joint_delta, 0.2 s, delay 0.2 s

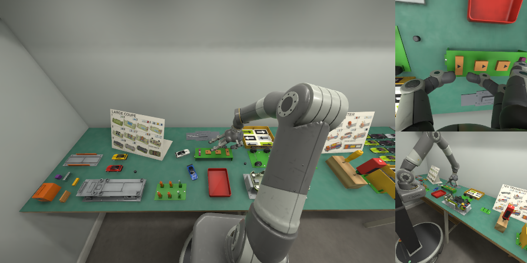R joints 21 33 22 106 -22 51 -104, 586 -3 99, -1 10 -99, -8 99 10, 21, tips 0 -24 158, 30 117 163, 0 21 160, -30 125 157. Torso joints 741. Base. Camera 21 163 812, 70 5 -71, 8 -100 0

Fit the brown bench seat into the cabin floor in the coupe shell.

R501527497503502468505499t500499500i500506495m500500500r500500500 B500500500
